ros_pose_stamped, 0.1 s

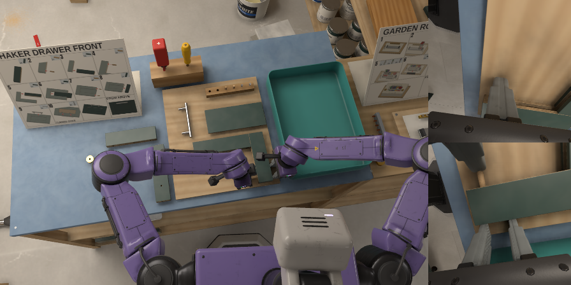R 396 -91 886, -2 14 -99, 99 12 0, 30. L 373 9 886, 3 -26 -96, 99 12 0, 0. Base. Camera 86 125 2066, 33 -1 -94, -4 -100 0
right_pose: {position: {x: 0.3962, y: -0.0915, z: 0.8863}, orientation: {x: -0.662, y: -0.746, z: -0.045, w: 0.052}}
right_gripper: {position: 0.0303}
left_pose: {position: {x: 0.3731, y: 0.0086, z: 0.8864}, orientation: {x: 0.656, y: 0.743, z: -0.091, w: 0.099}}
left_gripper: {position: 0.0000}
base: {forward: 0.0000, left: 0.0000, turn_left: 0.000}

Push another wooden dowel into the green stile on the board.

right_pose: {position: {x: 0.3917, y: -0.0809, z: 0.8872}, orientation: {x: -0.661, y: -0.746, z: -0.050, w: 0.056}}
left_pose: {position: {x: 0.3750, y: -0.0079, z: 0.8863}, orientation: {x: 0.657, y: 0.741, z: -0.094, w: 0.104}}
left_gripper: {position: 0.0003}
